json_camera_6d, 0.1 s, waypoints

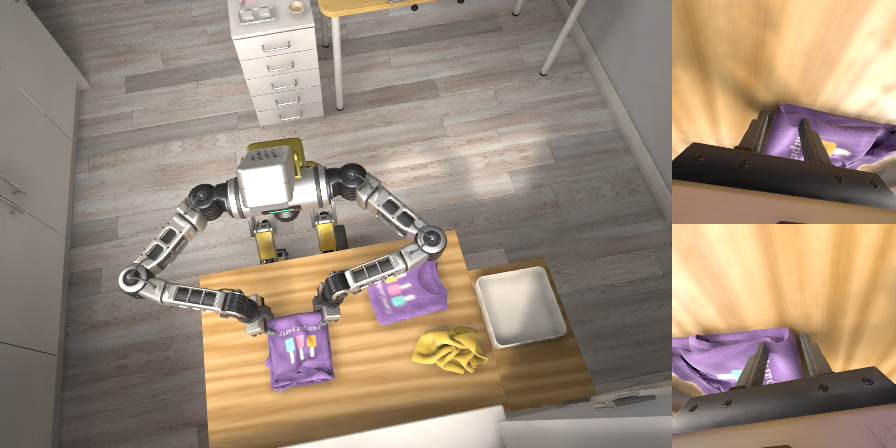R -204 312 1440, 36 43 83, -18 -84 51, 46. L -46 285 1445, -25 55 80, 18 84 -52, 43. Base. Camera 1459, -4 -40 -91
{"right": {"position": [-0.204, 0.312, 1.440], "rotation": [-0.915, 0.334, 0.225, -0.180, -0.839, 0.514], "gripper": 0.046}, "left": {"position": [-0.046, 0.285, 1.445], "rotation": [0.953, -0.014, 0.302, 0.176, 0.838, -0.516], "gripper": 0.043}, "base": [0.000, 0.000, 0.000]}

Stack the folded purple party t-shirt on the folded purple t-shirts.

{"right": {"position": [-0.202, 0.315, 1.445], "rotation": [-0.915, 0.336, 0.225, -0.179, -0.835, 0.520], "gripper": 0.046}, "left": {"position": [-0.046, 0.287, 1.447], "rotation": [0.954, -0.015, 0.299, 0.176, 0.837, -0.519], "gripper": 0.043}, "base": [0.000, 0.000, 0.000]}
